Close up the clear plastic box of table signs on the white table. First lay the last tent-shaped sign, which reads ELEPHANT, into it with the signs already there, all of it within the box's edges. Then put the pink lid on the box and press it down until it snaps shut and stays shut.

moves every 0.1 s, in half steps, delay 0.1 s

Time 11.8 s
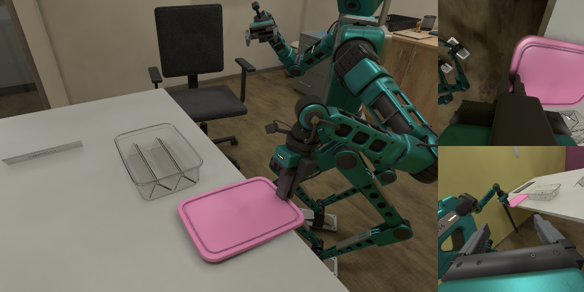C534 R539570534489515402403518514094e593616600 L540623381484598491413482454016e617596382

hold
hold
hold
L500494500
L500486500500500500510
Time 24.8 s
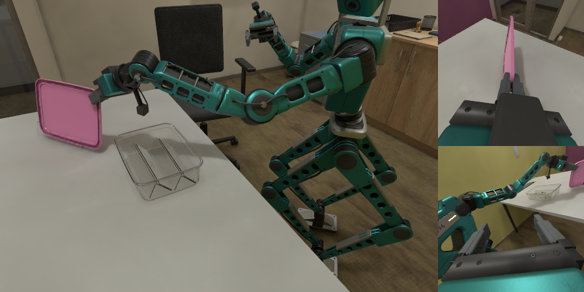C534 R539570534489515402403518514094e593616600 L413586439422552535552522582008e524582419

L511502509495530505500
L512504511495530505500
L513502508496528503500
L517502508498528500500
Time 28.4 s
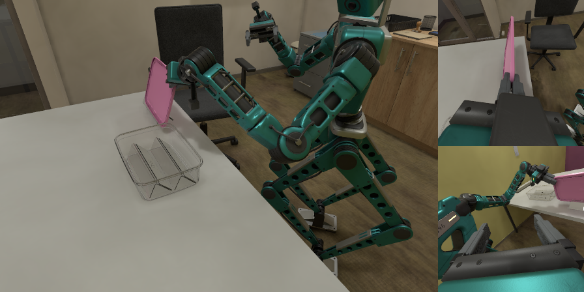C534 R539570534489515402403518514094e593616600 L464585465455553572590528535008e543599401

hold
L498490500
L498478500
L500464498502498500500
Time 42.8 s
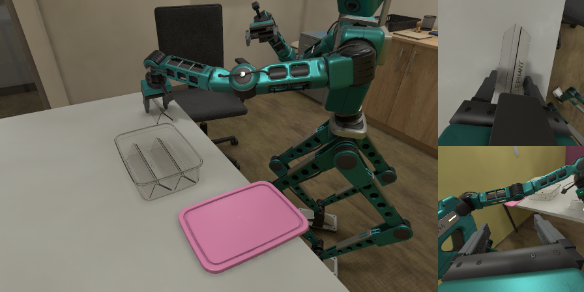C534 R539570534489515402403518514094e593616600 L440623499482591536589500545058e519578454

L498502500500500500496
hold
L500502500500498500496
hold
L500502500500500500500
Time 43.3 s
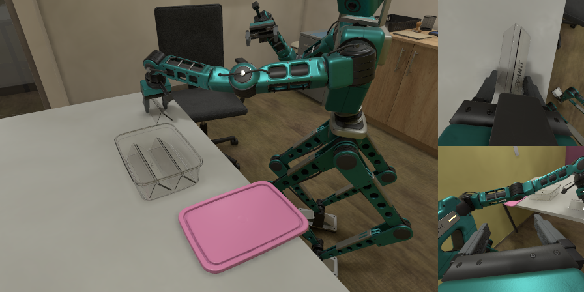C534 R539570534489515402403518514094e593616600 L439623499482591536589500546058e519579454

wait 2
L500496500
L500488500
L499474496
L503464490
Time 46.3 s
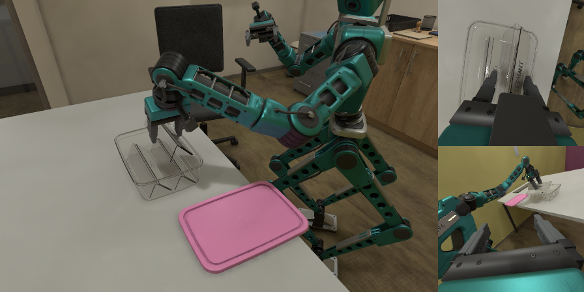C534 R539570534489515402403518514094e593616600 L465600413480591535587500549058e543580391

L500500500
L500506500
L500516500
L500528500
L500538500
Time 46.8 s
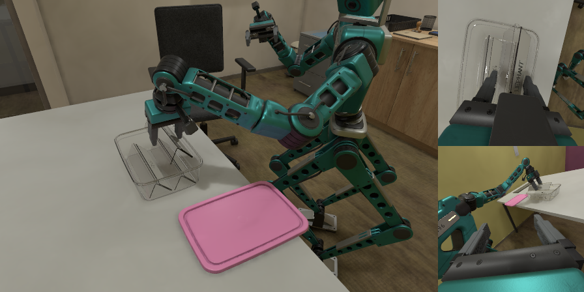C534 R539570534489515402403518514094e593616600 L465604413480591535587500549058e544581391

L498546500
L500550500
L500548500
L500540500
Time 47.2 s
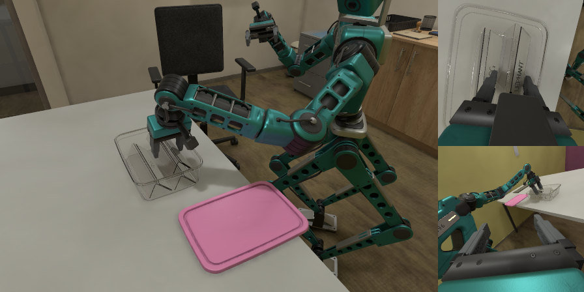C534 R539570534489515402403518514094e593616600 L465614413480591535587500549058e547584390

L500532500
L500522500
L500514500
L500510500500500500510
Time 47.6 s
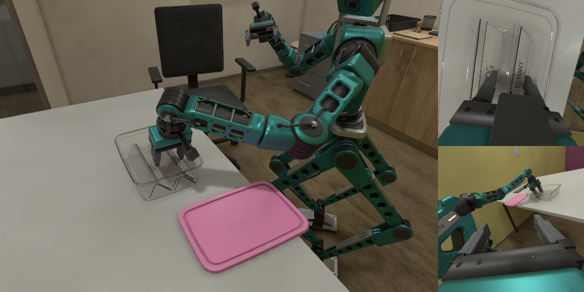C534 R539570534489515402403518514094e593616600 L465619413480591536587500549058e548586390

L500506500500500500506
hold
hold
hold
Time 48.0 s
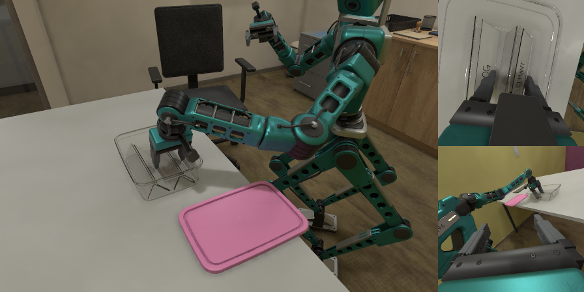C534 R539570534489515402403518514094e593616600 L465620413480591536587500549064e548586390

hold
L500494500
L500484500
L500470500
L502456500
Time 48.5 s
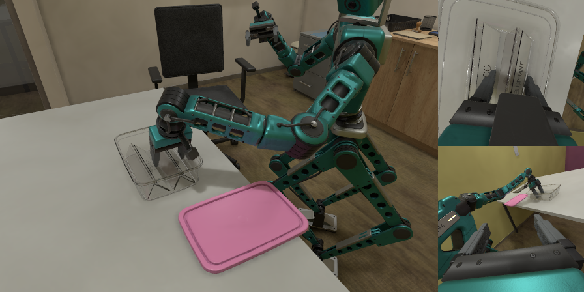C534 R539570534489515402403518514094e593616600 L465617413480591536587500549064e547585390

L503442495500496498500
L509434489500492498461
L519440475499486496500e508468483
L527448464501480494500e519468475
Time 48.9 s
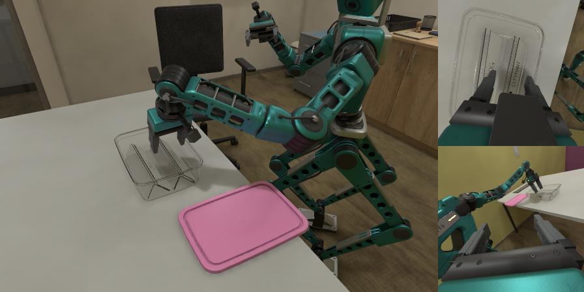C534 R539570534489515402403518514094e593616600 L467603410479592534584499554057e547580388

L536464455501472490500
L545480445502468488500
L548488439503466490500
L546492439501464490500
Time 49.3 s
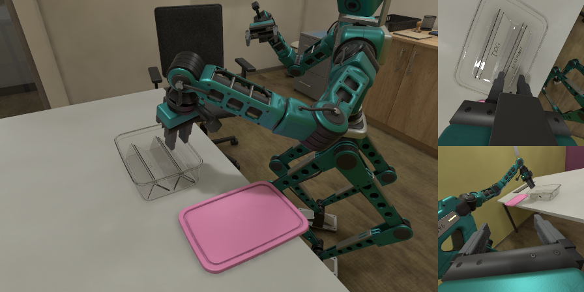C534 R539570534489515402403518514094e593616600 L477598399479593530569492572025e557573380

L547494441500464488500
L549498443502466488500
L549502443502466488500
L549502441500464488500
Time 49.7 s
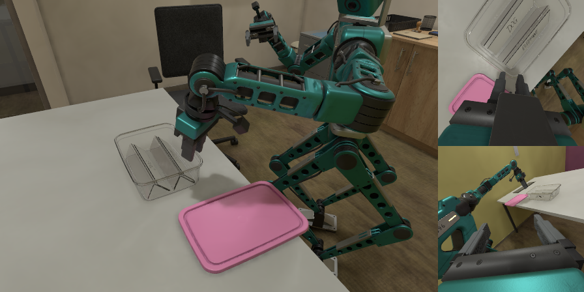C534 R539570534489515402403518514094e593616600 L487597386480595525546486588025e571555375

L548506439500464488500
L548508439503464490500
L549512441503466490500
L549514441500466488500
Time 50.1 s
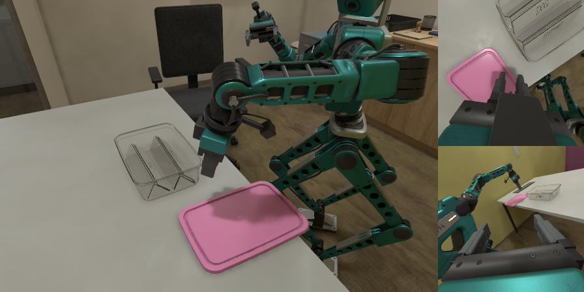C534 R539570534489515402403518514094e593616600 L498599373481596522519482597025e581544375

L549514441500464486500
L549516441500464488500
L549518443502466488500
L549518443502466488500
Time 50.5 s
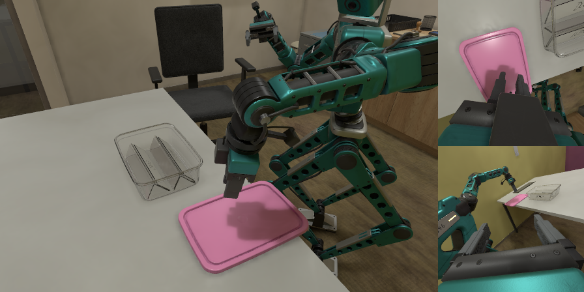C534 R539570534489515402403518514094e593616600 L509603360485597518491480598025e586540375

L549518441500464488500
L547518443500466488500
L544518450500470488500
L537516457501474490500
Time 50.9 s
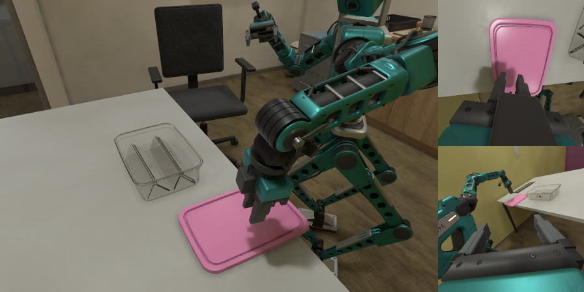C534 R539570534489515402403518514094e593616600 L520607348490598516464481592025e588539375

L526510468501480492500
L516506482501488496500
L507504493
hold
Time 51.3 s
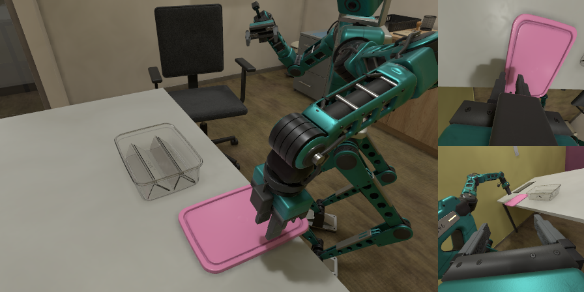C534 R539570534489515402403518514094e593616600 L524608344491598516454482587025e588540375

L500500498
hold
hold
L500508502
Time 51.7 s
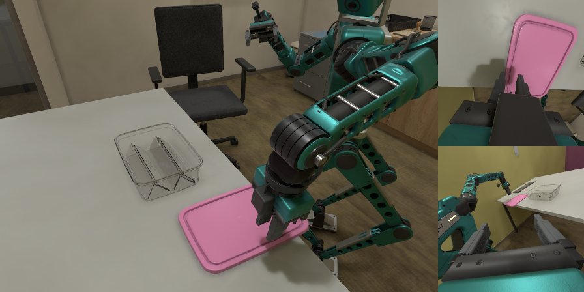C534 R539570534489515402403518514094e593616600 L524608343491598516455482587025e588540375

L500516502
L498528500
L498538500
L498542500
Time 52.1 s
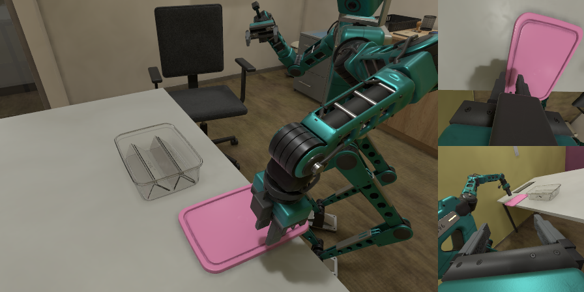C534 R539570534489515402403518514094e593616600 L523614343491598516455482587025e588542375

L500542500
L500534500
L500524500
L500518500
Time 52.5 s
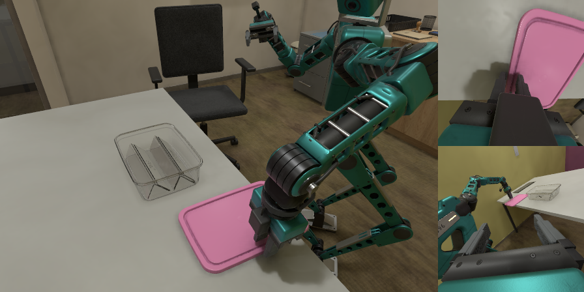C534 R539570534489515402403518514094e593616600 L524622344491598516455482587025e586544374

L500514500
L500510500
L500506500
L500506500500500498500
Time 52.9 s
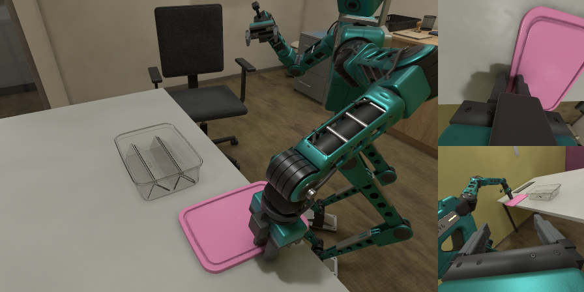C534 R539570534489515402403518514094e593616600 L523623344491598516455482587025e586545374

hold
hold
L500506500500500500475
hold
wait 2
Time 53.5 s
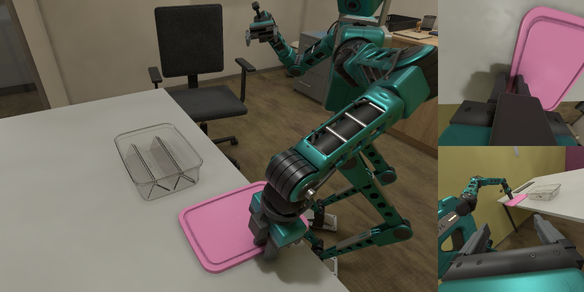C534 R539570534489515402403518514094e593616600 L523623344491598516454482587020e586545374

hold
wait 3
L500502500
L500496500
L498484502500498500500
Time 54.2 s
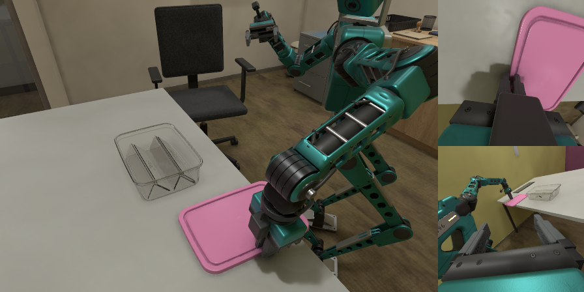C534 R539570534489515402403518514094e593616600 L523623344492598516454482587011e586545374

L499470506500494500500
L494456513500488502500e511470509
L489444522501482504500
L484438530501474504500
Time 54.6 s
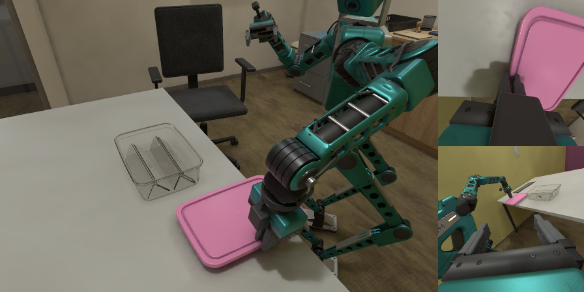C534 R539570534489515402403518514094e593616600 L522616346490598515449482584011e588539375

L479440537503468506500
L474446544503466506500
L472452548503464506500
L471462552505464503500
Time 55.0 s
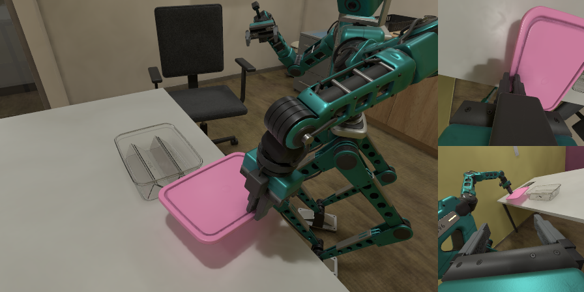C534 R539570534489515402403518514094e593616600 L517603354483598512431480569011e592531378

L467470555505464503500
L465480557502464502500
L464484559502464502500e483468521
L462490560504466501500e477468521
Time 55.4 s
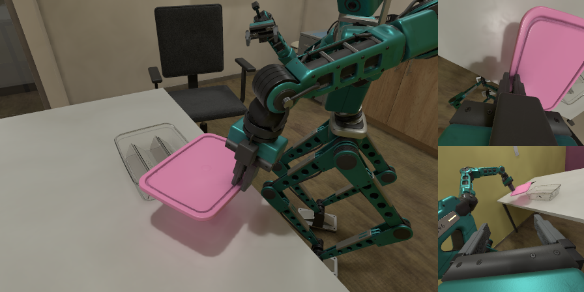C534 R539570534489515402403518514094e593616600 L510597367479597508415477547011e590525382

L462496562504466501500
L460500564504464501500
L460502564504464501500
L458504566504464499500
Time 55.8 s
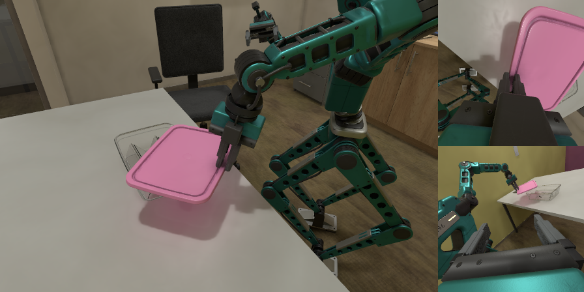C534 R539570534489515402403518514094e593616600 L502597378477597505406476525011e584520386

L458506566502464500500e453486525
L459506568502464500500e453492523
L460506566504464499500e451496523
L461506568504464497500e447496527
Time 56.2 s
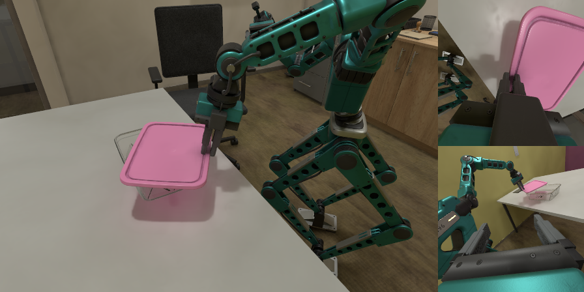C534 R539570534489515402403518514094e593616600 L492598395477597499403477495011e571516393

L461504568502464498500e445502528
L460502566501464496500e447506525
L462500564501464496500e447510525
L467498557502468498500e453508527
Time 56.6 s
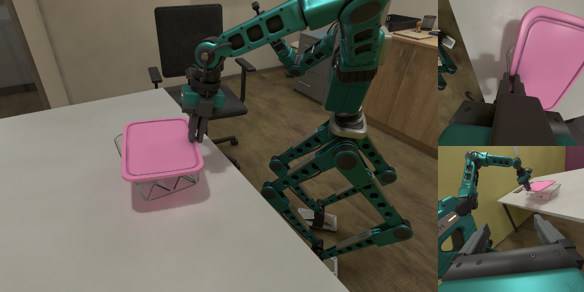C534 R539570534489515402403518514094e593616600 L483599410481598494407480469011e558517400

L474496548502474498500e463508523
L482496535502482498500e472508518
L489498522500488498500e483506510
L493498511500494500500
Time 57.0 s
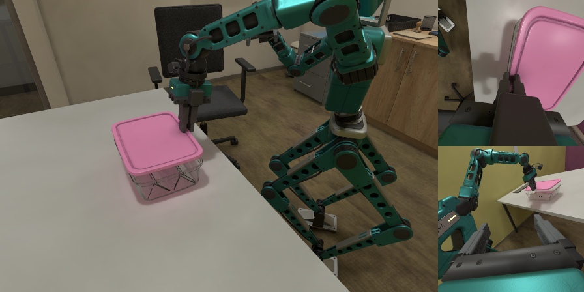C534 R539570534489515402403518514094e593616600 L478599419485599492414483453011e552518404

hold
hold
hold
L500504500
L500510500
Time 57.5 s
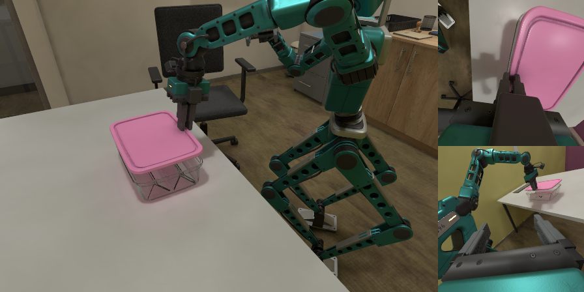C534 R539570534489515402403518514094e593616600 L477599420485598492414483451011e551518404

L500516500
L498518500498502500500
L498520500
L498520500
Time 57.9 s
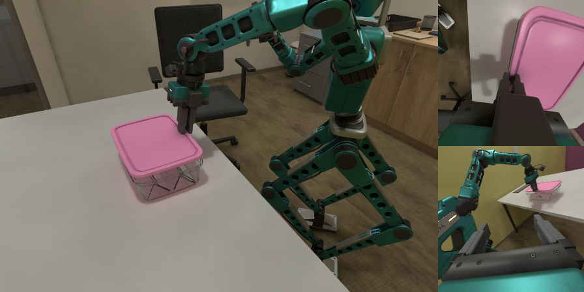C534 R539570534489515402403518514094e593616600 L477602420485598491414482452011e550519404

L500518498
L500512500
L500506500
L500504500
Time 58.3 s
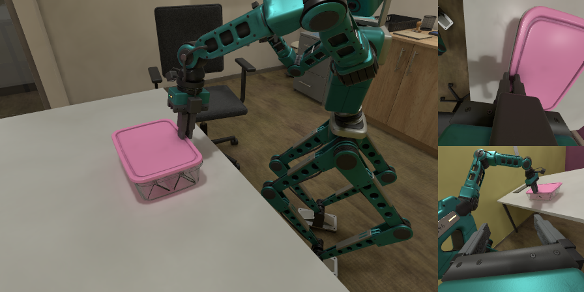C534 R539570534489515402403518514094e593616600 L477606420485598491414482452011e549520404

hold
L500502500500500500510
L500500500500500500507
hold
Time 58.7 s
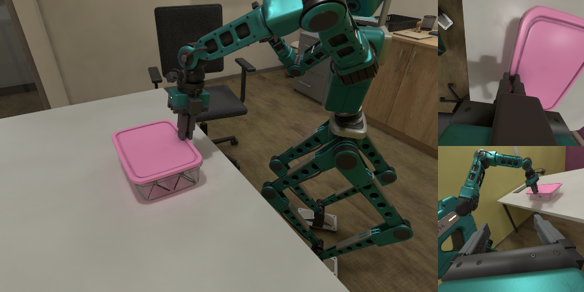C534 R539570534489515402403518514094e593616600 L477606420485598491414482452012e549520404

hold
hold
hold
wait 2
L500496500
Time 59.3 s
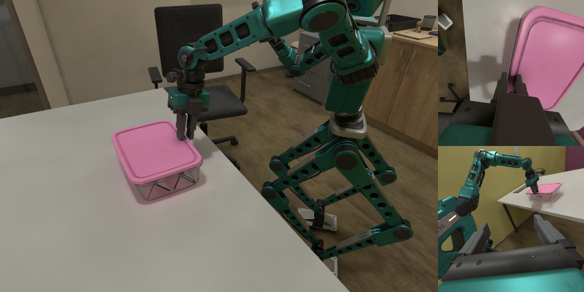C534 R539570534489515402403518514094e593616600 L477606420485598491414482452018e549520404

L498492500
L494488499500500502500
L487484496501500504482
L473484492499500506500
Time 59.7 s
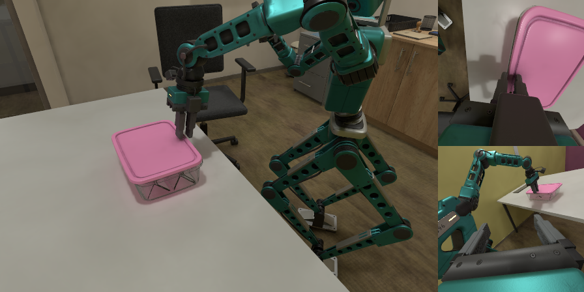C534 R539570534489515402403518514094e593616600 L476604419484598491414481452018e549520404

L458486490499500510500
L446490485498502514500
L437492480498502516500
L433494481498502516500
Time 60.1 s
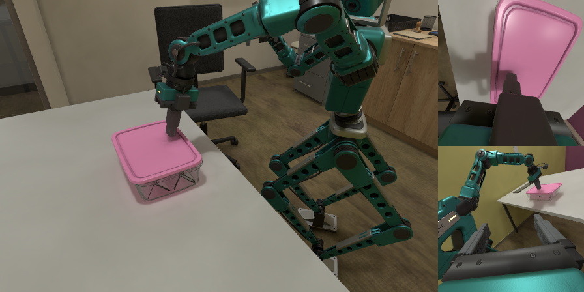C534 R539570534489515402403518514094e593616600 L464601416474596490416472453000e546523405

L433496483498502516500
L443498483500500514500
L458500488500500512500
L475500493499500508500
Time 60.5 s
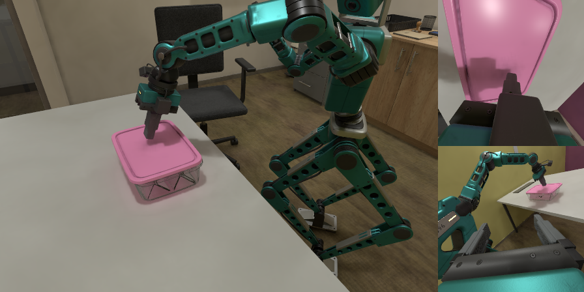C534 R539570534489515402403518514094e593616600 L452601412464593489419464454000e541527407

L487502496
L494502499500500502500
hold
hold
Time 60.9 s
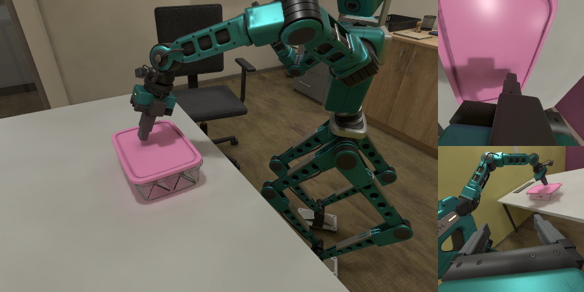C534 R539570534489515402403518514094e593616600 L450601412462592489420462454000e540528407

hold
L500504498
L500508500
L500514500
L502518500
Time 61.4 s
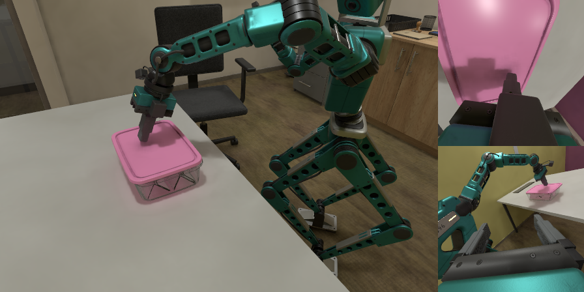C534 R539570534489515402403518514094e593616600 L450602412462592489420462454000e540528407

L504514499
L504508499
L506502499
L508502497
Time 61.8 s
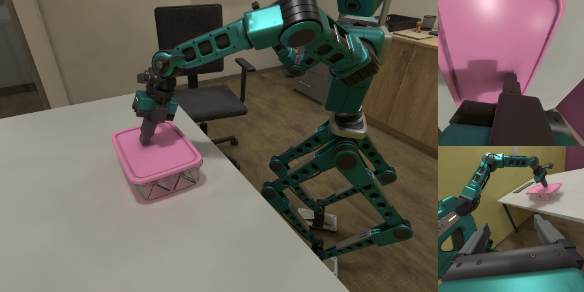C534 R539570534489515402403518514094e593616600 L451605412462592489420462454000e540528407

L508502497
L508504499
L504504499
L502504500
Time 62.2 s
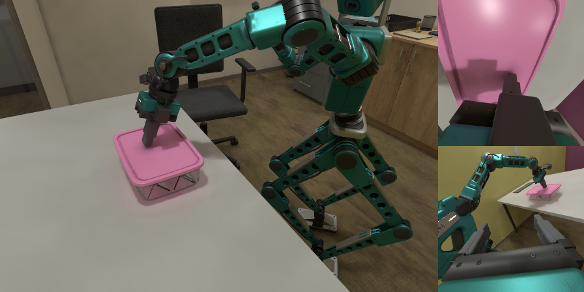C534 R539570534489515402403518514094e593616600 L452605411462592489420462454000e541528406

L502504500
L502504500
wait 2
L500504500
L500506500
L500508500
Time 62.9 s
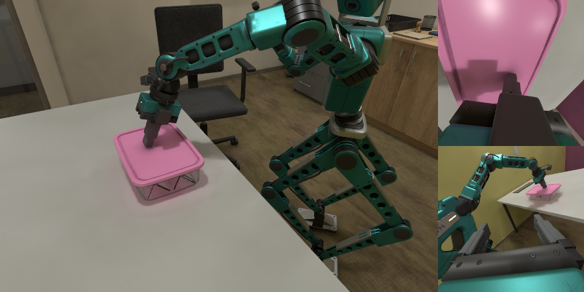C534 R539570534489515402403518514094e593616600 L453606411462592489420462454000e541528406

L500512500
L500516500
L500520498
L500524498
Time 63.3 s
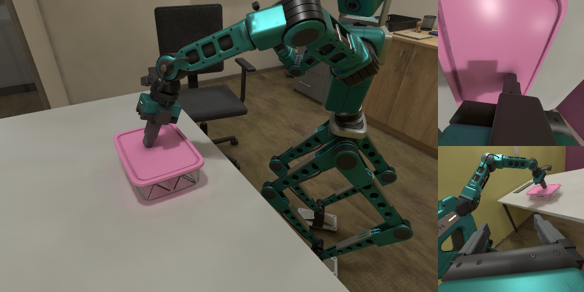C534 R539570534489515402403518514094e593616600 L453606411462592489420461454000e541528406

L500528498
L500532498
L500536498
L502540498
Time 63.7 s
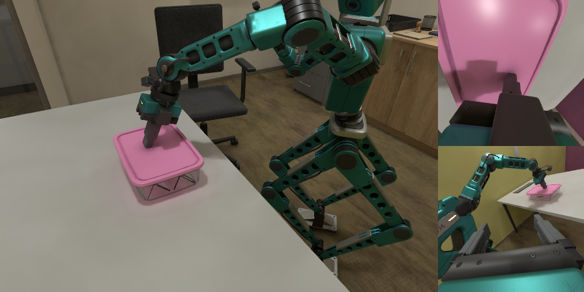C534 R540570534489515402403518514094e593616600 L452607411461591488421460454000e540528406

L502544498
L502548498
L500552498
L500556498e486516504
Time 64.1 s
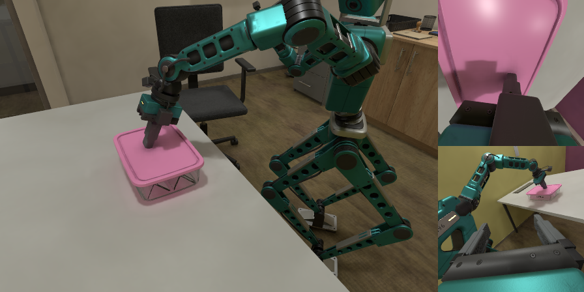C534 R540569534488515402403517514094e593616600 L453607411460591488421459454000e540528406

L500562498
L496510499502500498500
L498508498503500495500
L498510498
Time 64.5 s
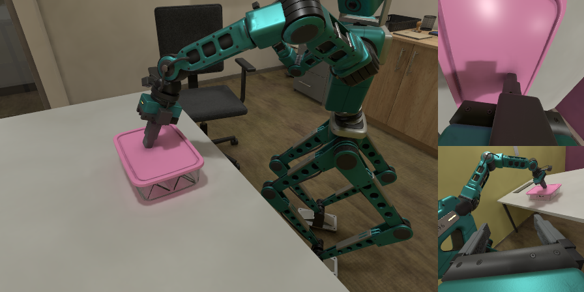C534 R539570534489515402403518514094e593616600 L452606411461591488420460454000e541527407

hold
hold
hold
L502506500502502498500
L504498499
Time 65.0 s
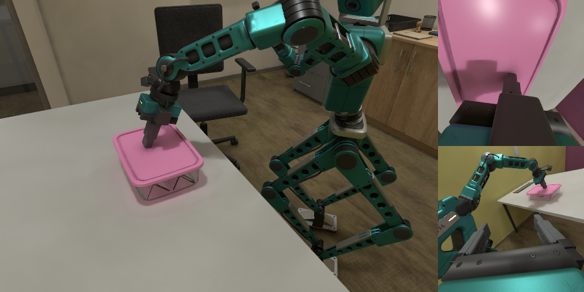C534 R539570534489515402403518514094e593616600 L452606411461592489420461455000e541528406

L506484499
L508468501500500500540
L517454506500500500540
L531446508500500500540
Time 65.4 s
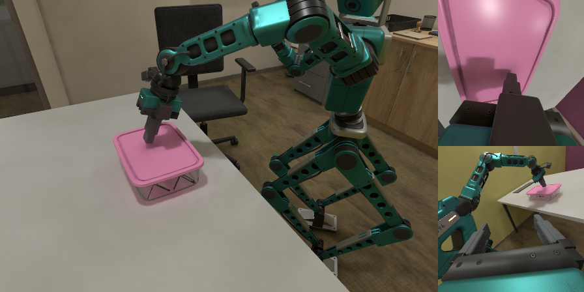C534 R539570534489515402403518514094e593616600 L455600412462592489420461455001e544525405

L548444510500500500540
L558444514500500500540
R500502500 L565444515500498498540
L567444515500498498540
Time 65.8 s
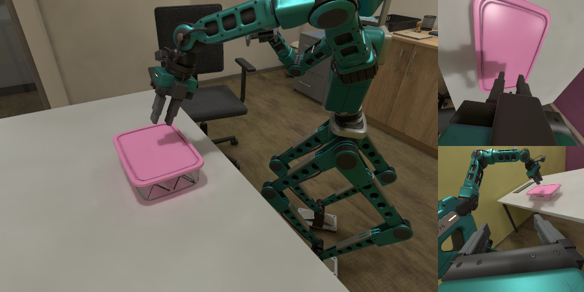C534 R539570534489515402403518514094e593616600 L467587415462592489420461454037e556517401

L560450514500500500540
L552456513500500500534
L538470509
L523482505
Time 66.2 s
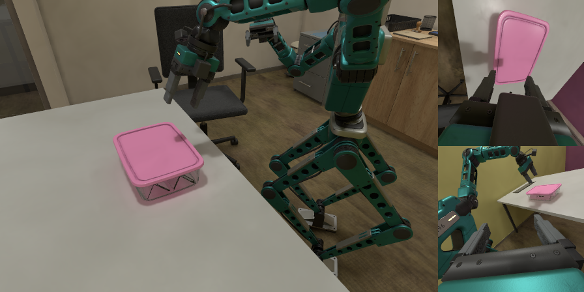C534 R539570534489515402403518514094e593616600 L478578418461592489420461454073e567512399

L510494503
hold
L500500500
hold
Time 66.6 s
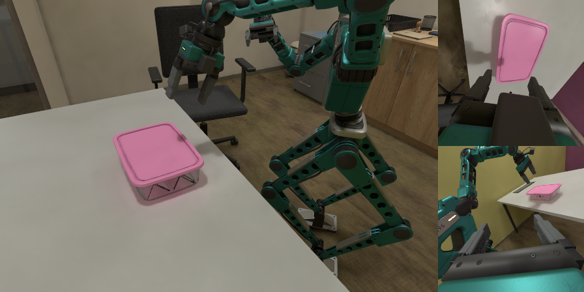C534 R539570534489515402403518514094e593616600 L479577418462592489420461454080e568511399

hold
hold
hold
hold
